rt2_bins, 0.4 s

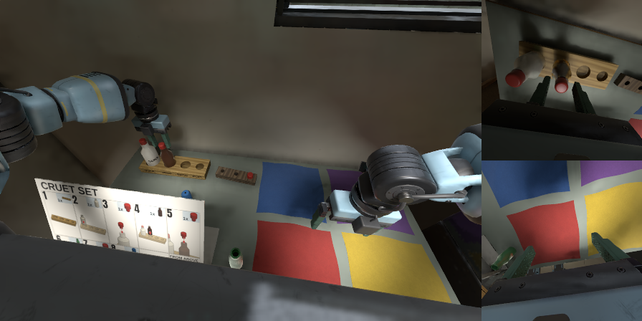R 330 -204 983, 0 0 -100, 0 -100 0, 110. L 591 386 943, -1 -1 -100, -1 -100 1, 44. Base. Head 8 48. Camera 132 11 1408, 66 9 -74, 14 -99 0

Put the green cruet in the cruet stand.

0 128 128 128 128 128 128 0 128 128 152 128 128 128 154 128 128 128 128 128
